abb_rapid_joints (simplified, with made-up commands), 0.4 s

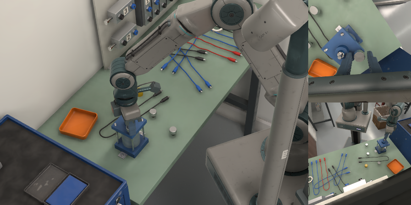R joints -42 27 22 109 -14 47 162, 298 412 147, -1 0 -100, -100 1 1, 34. Torso joints 513. Base. Camera -678 629 1336, 65 -20 -74, -34 -94 -5
MoveAbsJ [-42.0,27.5,22.5,108.6,-13.7,46.7,161.9], v10, fine, tool0;
g_MoveTo 34.1;
Set_torso [513.2];
Set_base [0.0,0.0,0.0];

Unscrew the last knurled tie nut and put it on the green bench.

MoveAbsJ [-34.6,29.3,32.2,108.8,-20.6,48.0,130.2], v100, fine, tool0;
g_MoveTo 0.1;
